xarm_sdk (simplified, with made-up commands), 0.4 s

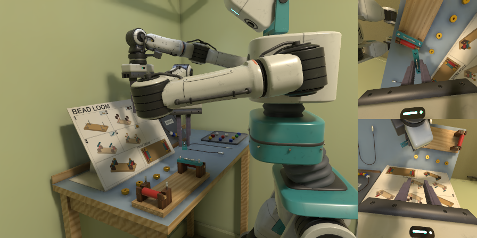R 530 -30 240, 0 0 -100, 30 96 0, 43. L 369 -41 112, 4 -16 -99, 96 27 0, 17. Base. Camera 165 774 358, 26 -95 -18, -97 -26 -4
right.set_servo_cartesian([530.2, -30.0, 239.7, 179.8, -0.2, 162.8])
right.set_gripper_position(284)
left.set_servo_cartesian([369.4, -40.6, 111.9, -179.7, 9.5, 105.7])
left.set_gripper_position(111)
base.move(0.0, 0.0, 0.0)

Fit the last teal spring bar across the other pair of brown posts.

right.set_servo_cartesian([530.1, -29.9, 239.7, 179.9, -0.1, 162.8])
left.set_servo_cartesian([376.9, 58.9, 112.6, -180.2, 9.1, 128.1])
left.set_gripper_position(1)
base.move(-0.1, 0.0, 0.0)
